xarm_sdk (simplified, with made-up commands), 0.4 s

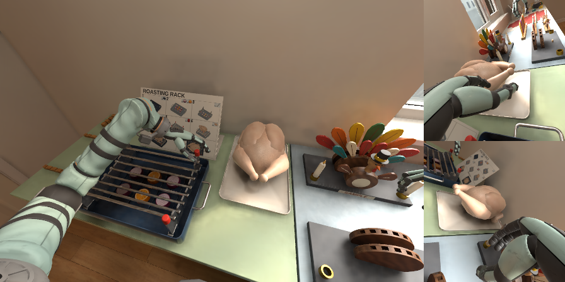R 445 -368 250, -5 19 -98, 77 64 9, 36, tips 12 15 104, 18 64 105, 3 64 105. L 452 198 225, -24 -24 -94, -63 78 -4, 42, tips 56 -47 92, 20 -101 97, 3 -101 104. Base. Head 16 37. Camera 136 23 625, 70 22 -68, 27 -96 -3
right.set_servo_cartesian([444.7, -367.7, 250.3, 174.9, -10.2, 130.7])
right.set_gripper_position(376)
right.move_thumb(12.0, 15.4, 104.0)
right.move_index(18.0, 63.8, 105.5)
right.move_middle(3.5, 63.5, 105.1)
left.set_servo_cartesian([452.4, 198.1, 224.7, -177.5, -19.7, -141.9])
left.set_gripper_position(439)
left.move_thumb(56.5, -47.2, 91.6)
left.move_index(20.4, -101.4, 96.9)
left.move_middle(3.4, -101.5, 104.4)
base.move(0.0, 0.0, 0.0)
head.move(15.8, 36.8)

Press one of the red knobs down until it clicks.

right.set_servo_cartesian([444.5, -367.8, 250.7, 174.9, -10.2, 130.7])
right.set_gripper_position(370)
right.move_thumb(12.1, 15.4, 104.0)
right.move_middle(3.2, 62.9, 105.1)
left.set_servo_cartesian([452.1, 198.2, 225.1, -177.5, -19.7, -142.0])
left.set_gripper_position(240)
left.move_thumb(48.8, -83.8, 66.0)
left.move_index(19.9, -112.5, 89.9)
left.move_middle(3.3, -124.1, 90.8)
